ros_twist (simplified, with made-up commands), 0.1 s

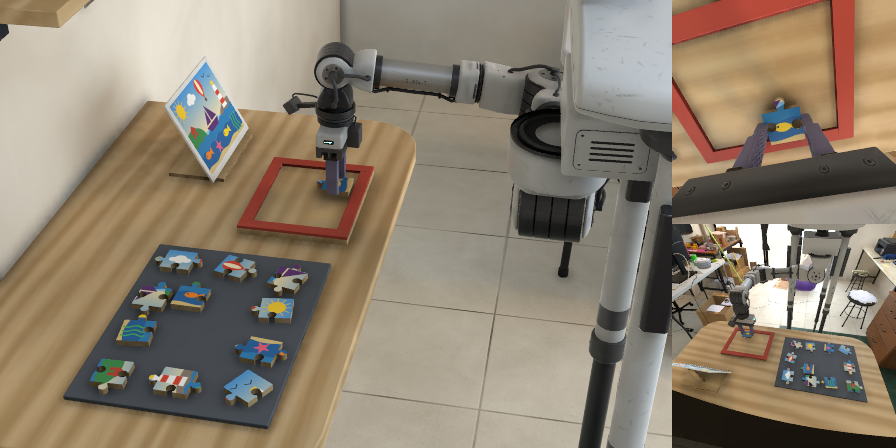R 606 -367 40, 1 0 -100, -5 -100 0, 48. Base. Camera 312 1278 1030, 15 -83 -54, -99 -17 -2

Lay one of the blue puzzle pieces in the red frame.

twist: {linear: {x: -0.003, y: -0.004, z: -0.019}, angular: {x: 0.00, y: 0.00, z: 0.00}}
gripper: {position: 0.038}
cmd_vel: {linear: {x: 0.000, y: 0.000}, angular: {z: 0.00}}
